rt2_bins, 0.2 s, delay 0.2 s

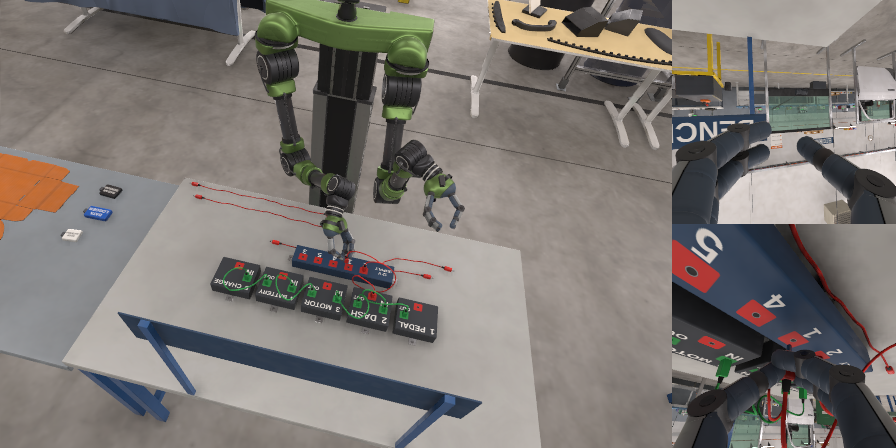R 559 159 91, 47 46 -76, -79 60 -13, 0, tips 0 -7 143, 12 -2 142, -12 14 147. L 571 424 377, 91 28 -31, -25 96 13, 23, tips 0 20 145, 12 -20 147, -12 -20 147. Base. Camera 1325 208 1203, -63 -8 -78, -22 97 8

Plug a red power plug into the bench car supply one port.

0 130 133 125 126 128 128 255 128 128 128 128 128 128 128 128 128 128 128 128 128 128 128 209 128 128 128 128 128 128 128 128 128 128 128 128
